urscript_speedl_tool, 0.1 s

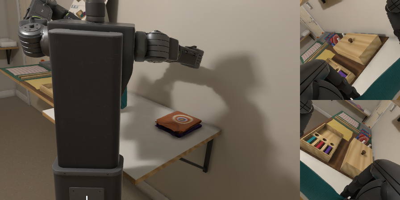R -124 349 1372, -14 99 -4, -59 -5 80, 0, tips 14 32 105, 18 44 106, 3 44 106, -11 38 102, -23 40 91. L -232 350 1307, 10 99 10, 42 5 -91, 0, tips 14 -29 104, 18 -43 106, 3 -42 107, -11 -39 103, -24 -40 92. Base. Camera 1385, 2 35 94, 100 -7 0

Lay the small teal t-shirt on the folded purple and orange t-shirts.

speedl(in_tool([0.039, -0.074, -0.011, -0.01, 0.00, 0.33]), a=5) # right
rq_move(255) # right
set_thumb([0.000, 0.000, 0.000]) # right
set_index([0.000, 0.000, 0.000]) # right
set_middle([0.000, 0.000, 0.000]) # right
set_ring([0.000, 0.000, 0.000]) # right
set_little([0.000, 0.000, 0.000]) # right
speedl(in_tool([-0.020, 0.038, -0.018, -0.08, 0.03, 0.32]), a=5) # left
rq_move(255) # left
set_thumb([0.000, 0.000, 0.000]) # left
set_index([0.000, 0.000, 0.000]) # left
set_middle([0.000, 0.000, 0.000]) # left
set_ring([0.000, 0.000, 0.000]) # left
set_little([0.000, 0.000, 0.000]) # left
set_base([0.000, 0.000, 0.00])
